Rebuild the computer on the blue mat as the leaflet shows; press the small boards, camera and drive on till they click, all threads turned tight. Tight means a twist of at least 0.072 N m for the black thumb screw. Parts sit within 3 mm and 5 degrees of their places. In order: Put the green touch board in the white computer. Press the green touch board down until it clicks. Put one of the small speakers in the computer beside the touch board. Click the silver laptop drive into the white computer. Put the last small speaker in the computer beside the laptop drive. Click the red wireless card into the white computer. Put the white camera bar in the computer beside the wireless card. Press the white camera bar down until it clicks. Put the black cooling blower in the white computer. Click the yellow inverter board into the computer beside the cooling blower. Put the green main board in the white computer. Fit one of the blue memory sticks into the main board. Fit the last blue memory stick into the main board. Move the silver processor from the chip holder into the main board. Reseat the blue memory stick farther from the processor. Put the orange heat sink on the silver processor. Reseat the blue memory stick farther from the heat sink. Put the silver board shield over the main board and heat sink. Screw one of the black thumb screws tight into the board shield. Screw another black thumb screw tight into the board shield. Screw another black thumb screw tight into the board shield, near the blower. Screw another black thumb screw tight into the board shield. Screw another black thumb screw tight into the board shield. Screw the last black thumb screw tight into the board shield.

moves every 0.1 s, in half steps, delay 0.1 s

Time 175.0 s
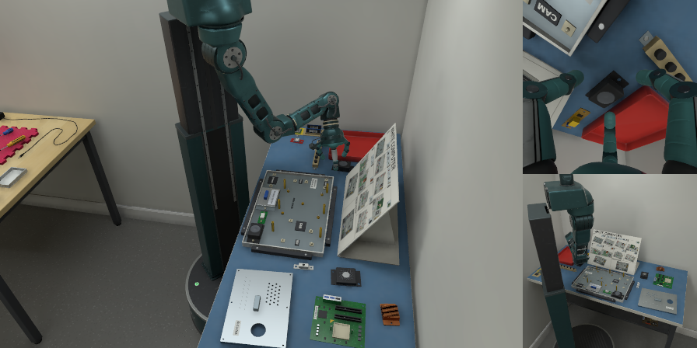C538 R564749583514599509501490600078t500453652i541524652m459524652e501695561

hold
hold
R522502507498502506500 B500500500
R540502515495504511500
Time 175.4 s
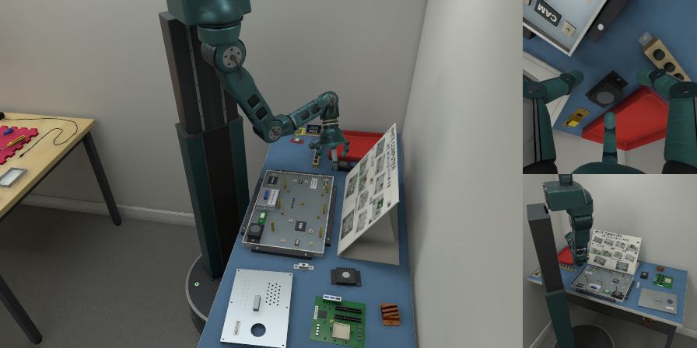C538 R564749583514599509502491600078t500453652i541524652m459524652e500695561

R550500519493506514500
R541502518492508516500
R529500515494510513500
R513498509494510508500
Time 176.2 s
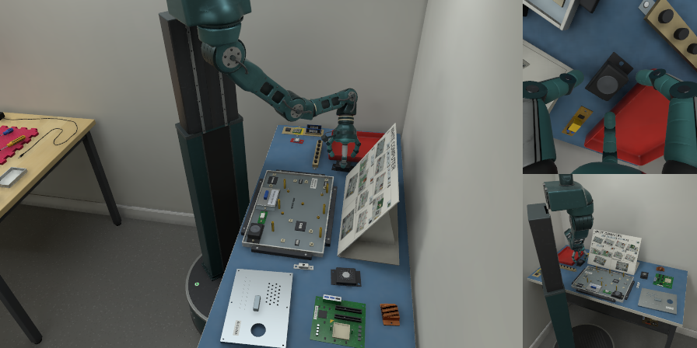C538 R574751588500600500512500599078t500453652i541524652m459524652e520680572

R500502500
hold
R498502499
R498510499
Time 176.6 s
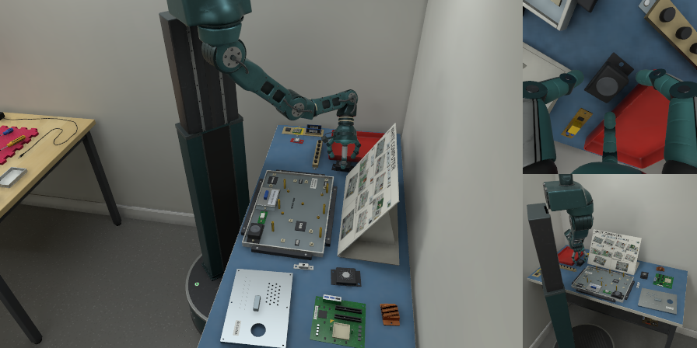C538 R574752588500600500513500599078t500453652i541524652m459524652e521680572

R499522497501502498500
R499526497
R499524497t500503500i498499500m502499500
R500516500t500505500i496498500m504498500
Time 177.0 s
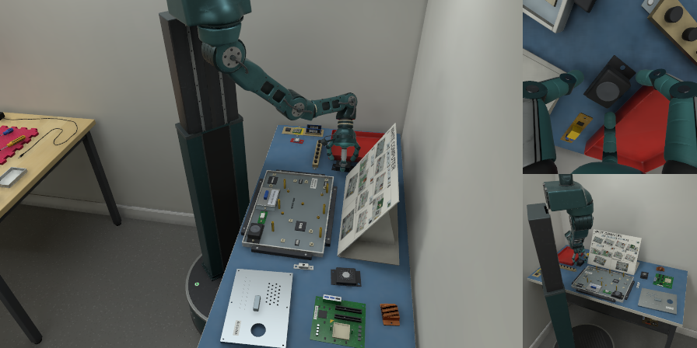C538 R574755587500600500514500599078t500453652i541524652m459524652e521679572

R500512500
Rt500505500i496498500m504498500
Rt500505500i496498500m504498500
Rt500505500i496498500m504498500
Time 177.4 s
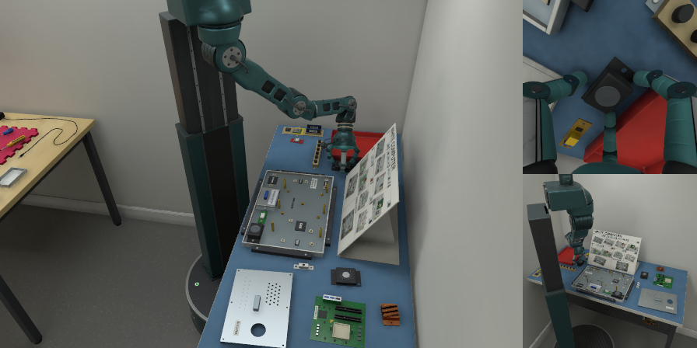C538 R574758587500600500514500599070t500458652i538522652m462522652e522678573

Rt500505500i496498500m504498500
Rt500505500i496498500m504498500
Rt500505500i496498500m504498500
Rt500505500i496498500m504498500
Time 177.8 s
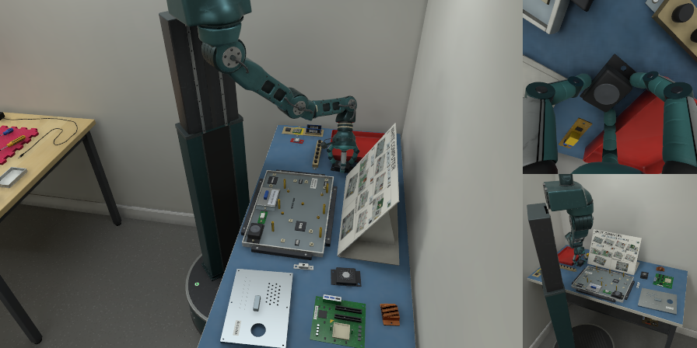C538 R574758587500600500514500599059t500464652i533519652m466519652e522678573

Rt500501500i499499500m501499500
Rt500513496i484491494m517490494
Rt500525489i469482484m532482484
Rt500533483i462478476m540477475
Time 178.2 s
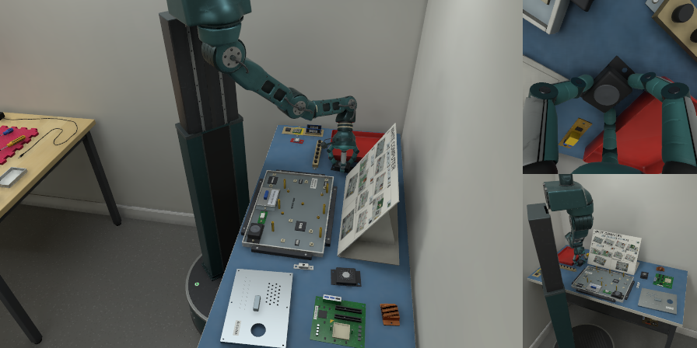C538 R574758587500600500514500599052t500467652i529517652m469518652e522678573

Ri469482480m536479477
R500496500t500533483i472483483m535479478
R497480501500496500500t500532483m534479478
R493466503500490500500m534479478
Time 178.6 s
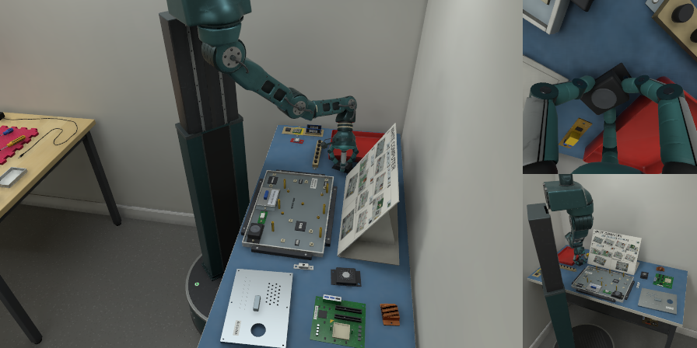C538 R574758587500600500514500599042t500469652i522513649m473515650e522678573

R478464504500478500500m534478478
R461472505502464501500i473483483m534478478
R437480496500446500500i473483483m534478478
R419484488500432500500i473483483m533477478
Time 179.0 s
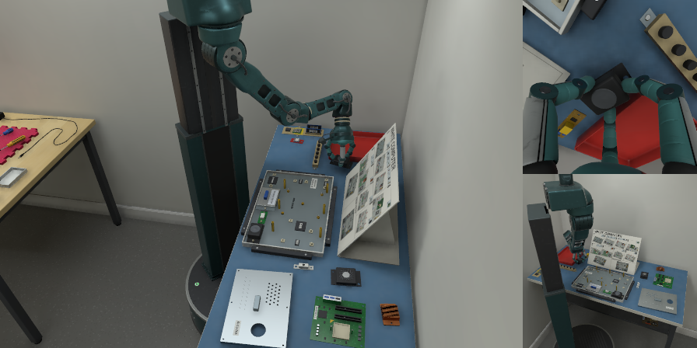C538 R570751588500600501499499600042t500469651i522513649m473515650e514686570

R399488475500424500500i473483483m533477478
R388490465498420499500i473483484m533477478
R379492461498416499500i473483484m533476478
R379494461498414499500i473482484m533476478
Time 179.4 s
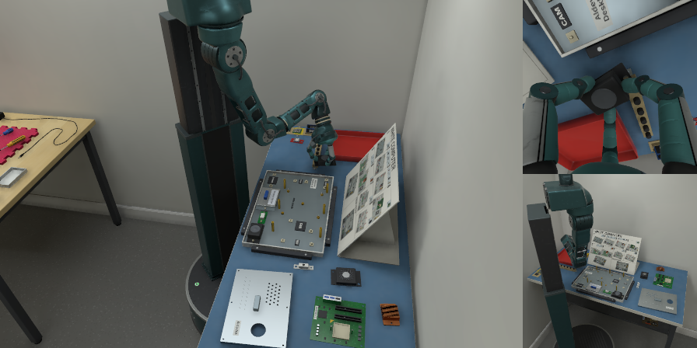C538 R551748584500600501450499587042t500469651i522513649m473515650e490699558

R379496461500416500500i473482484m532476478
R382498461500416500500i474482484m532475478
R383498459502418501500i474482484m532475478
R388500458502420501500t500533483i474482484m532475478
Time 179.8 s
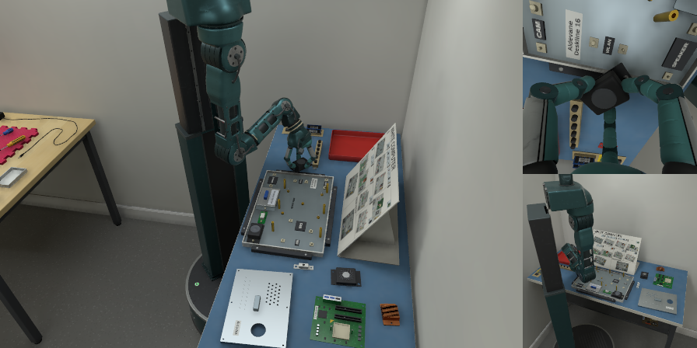C538 R526747576501600500410501543042t500469651i522513649m473515650e465703537

R403500461503428499500i474482484m532475478
R423504464501440498500i474482485m532475478
R444514472501456498500i475482485m532474478
R463522480503470499500i475482485m532474478
